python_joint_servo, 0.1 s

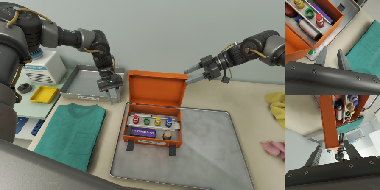R joints 90 16 -102 56 -45 55 54, 629 -29 260, -24 79 -57, -97 -19 14, 66. L joints 98 37 -125 88 -59 37 3, 482 277 141, -37 -32 -87, -66 75 0, 31. Torso joints 778. Base. Camera 124 25 689, 61 19 -77, 30 -95 0
right.servo_j([1.579, 0.285, -1.788, 0.982, -0.785, 0.955, 0.938])
right.gripper.move(0.066)
left.servo_j([1.715, 0.643, -2.185, 1.539, -1.023, 0.644, 0.055])
left.gripper.move(0.031)
torso.move(0.778)
base.move(0.000, 0.000, 0.000)

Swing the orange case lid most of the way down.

right.servo_j([1.570, 0.283, -1.778, 0.992, -0.782, 0.935, 0.943])
left.servo_j([1.714, 0.636, -2.193, 1.508, -1.027, 0.665, 0.027])
